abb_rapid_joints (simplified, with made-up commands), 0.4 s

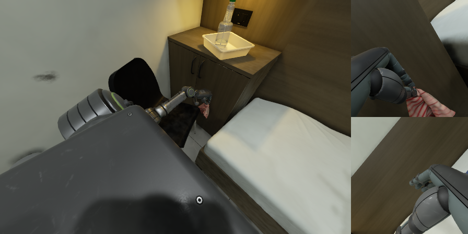R joints 2 52 93 146 -10 -10, 669 -518 761, 65 76 -1, 75 -65 13, 114, tips 18 -13 147, 25 124 148, 5 125 149, -15 125 145, -33 123 122. L joints 20 28 76 56 -42 -32, 749 397 508, 35 -13 -93, -87 32 -38, 0, tips 17 -47 149, 19 -63 150, 8 -54 74, -12 -51 67, -26 -49 60. Torso joints 481. Camera 103 56 1202, 40 46 -79, 76 -66 0
T_ROB_R: MoveAbsJ [1.7,51.5,92.8,145.7,-9.9,-9.8], v10, fine, tool0;
T_ROB_R: g_MoveTo 114.2;
T_ROB_R: Set_thumb [17.8,-12.6,147.0];
T_ROB_R: Set_index [25.1,124.1,148.4];
T_ROB_R: Set_middle [4.7,124.6,149.1];
T_ROB_R: Set_ring [-14.9,125.1,144.7];
T_ROB_R: Set_little [-33.4,122.9,122.4];
T_ROB_L: MoveAbsJ [20.0,28.5,75.8,55.5,-42.3,-32.2], v10, fine, tool0;
T_ROB_L: g_MoveTo 0.0;
T_ROB_L: Set_thumb [17.1,-47.1,148.8];
T_ROB_L: Set_index [19.4,-63.4,150.1];
T_ROB_L: Set_middle [7.8,-53.8,74.2];
T_ROB_L: Set_ring [-11.9,-51.5,66.6];
T_ROB_L: Set_little [-26.0,-49.5,60.4];
Set_torso [480.5];

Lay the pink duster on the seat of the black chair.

T_ROB_R: MoveAbsJ [1.7,51.5,92.8,145.9,-9.9,-10.0], v10, fine, tool0;
T_ROB_L: MoveAbsJ [13.8,29.8,78.9,59.3,-40.0,-35.2], v150, fine, tool0;
T_ROB_L: Set_thumb [22.1,-83.6,132.1];
T_ROB_L: Set_index [27.3,-25.8,131.0];
T_ROB_L: Set_middle [7.9,-53.0,74.9];
T_ROB_L: Set_ring [-12.4,-50.9,67.2];
T_ROB_L: Set_little [-25.2,-48.6,60.9];
